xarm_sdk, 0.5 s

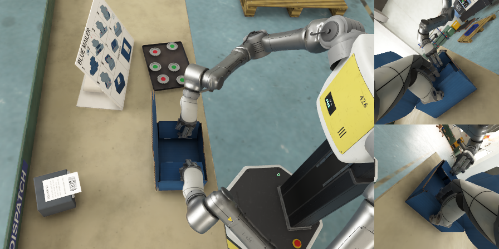R 557 -166 47, 29 5 -95, 1 100 5, 29, tips 14 25 135, 25 71 135, 6 69 134, -11 46 61. L 561 54 83, 17 -41 -90, 8 91 -40, 38, tips 14 -25 134, 26 -82 135, 7 -77 134, -11 -43 68. Base. Camera 725 492 1141, -15 -52 -84, -99 10 11
right.set_servo_cartesian([556.6, -165.5, 47.4, 176.9, 17.0, 178.4])
right.set_gripper_position(235)
right.move_thumb(14.4, 25.5, 134.6)
right.move_index(25.2, 71.3, 135.0)
right.move_middle(6.4, 69.4, 134.3)
right.move_ring(-10.7, 46.1, 60.9)
left.set_servo_cartesian([560.6, 53.9, 83.3, -156.0, 11.0, 179.6])
left.set_gripper_position(312)
left.move_thumb(14.4, -25.2, 133.6)
left.move_index(25.5, -81.8, 135.0)
left.move_middle(6.7, -77.2, 134.0)
left.move_ring(-11.0, -43.5, 68.4)
base.move(0.0, 0.0, 0.0)

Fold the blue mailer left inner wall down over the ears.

right.set_servo_cartesian([556.8, -164.3, 48.2, 176.8, 17.1, 178.5])
right.set_gripper_position(117)
right.move_thumb(14.3, 29.2, 133.6)
right.move_index(26.2, 71.4, 135.1)
right.move_middle(6.4, 71.9, 135.4)
right.move_ring(-10.7, 44.2, 66.0)
left.set_servo_cartesian([560.2, 55.0, 84.0, -141.5, 7.6, 179.8])
left.set_gripper_position(566)
left.move_thumb(12.0, -9.3, 133.8)
left.move_index(25.5, -93.8, 135.0)
left.move_middle(6.7, -95.2, 135.3)
left.move_ring(-11.0, -43.4, 71.4)
base.move(0.2, 0.2, 0.0)
